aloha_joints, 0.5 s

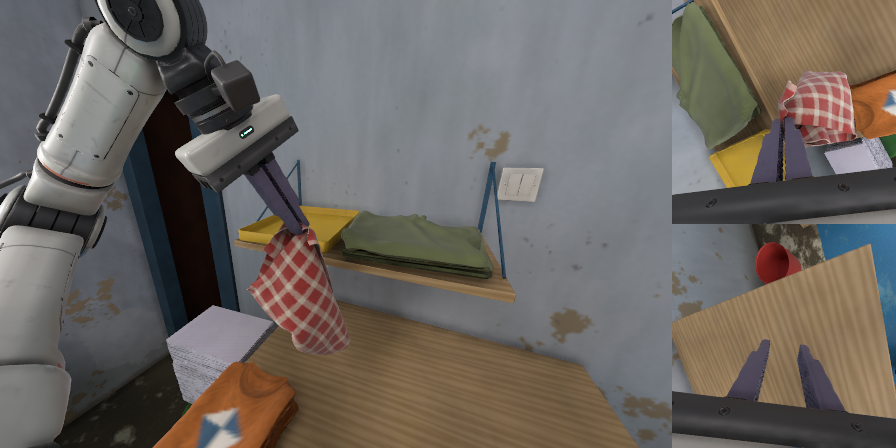R joints 122 56 -125 139 -110 68 6, 409 -214 996, 43 0 -90, -89 17 -42, 39. L joints 142 69 -82 115 109 -111 -45, 367 320 1315, 53 -2 -85, -84 8 -53, 4. Torso joints 404. Base. Head 39 17. Camera 143 59 1419, 74 60 -30, 63 -78 0
[2.484, 1.204, -1.423, 2.000, 1.911, -1.930, -0.782, 0.03, 2.135, 0.974, -2.179, 2.431, -1.927, 1.194, 0.100, 0.30, 0.404, 0.000, 0.000, 0.000, 0.682, 0.301]

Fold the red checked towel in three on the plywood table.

[2.584, 1.215, -1.373, 1.942, 1.769, -1.988, -0.750, 0.03, 2.136, 0.974, -2.179, 2.431, -1.925, 1.195, 0.100, 0.30, 0.404, 0.000, 0.000, 0.000, 0.681, 0.301]
